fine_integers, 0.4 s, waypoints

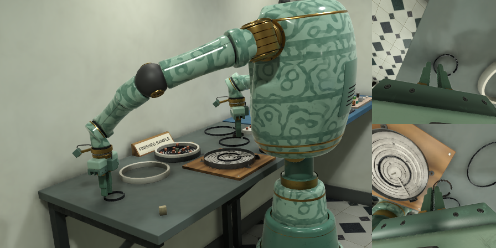R 301 -177 92, -1 -1 -100, 52 -86 0, 5. L 517 412 38, 1 0 -100, 15 -99 0, 16. Base. Camera -381 1354 551, 51 -83 -23, -86 -51 -7
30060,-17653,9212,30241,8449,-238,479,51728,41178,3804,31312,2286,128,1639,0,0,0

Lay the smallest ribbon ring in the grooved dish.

30152,-11620,9190,31405,1230,-168,434,51726,41180,3804,31308,2284,128,1639,-10,13,1
